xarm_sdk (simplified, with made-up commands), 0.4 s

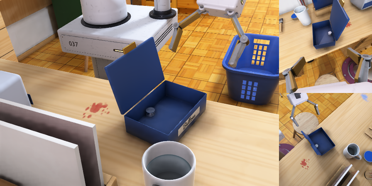R 201 370 87, 66 -14 -74, -21 -98 0, 144. Camera 808 525 427, -72 -39 -57, -43 90 -8
arm.set_servo_cartesian([201.1, 369.7, 87.4, -180.0, -42.4, -11.8])
arm.set_gripper_position(850)

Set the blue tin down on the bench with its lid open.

finish()
